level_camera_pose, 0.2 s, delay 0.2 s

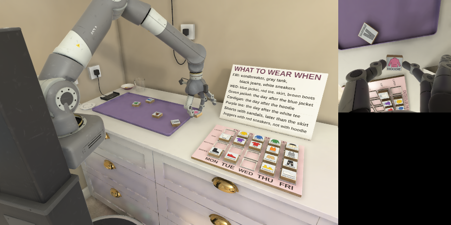R 121 454 914, 4 100 4, 71 -5 70, 41, tips 0 -34 176, 30 119 162, 0 31 178, -30 116 164. Base. Camera 533, -2 45 89, 100 4 0
R530614478504600504571495570041t500500500i500500500m500500500r500500500 B500500500

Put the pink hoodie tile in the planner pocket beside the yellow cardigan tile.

R547614465506600501599494516037t500501500m500498499r500501500
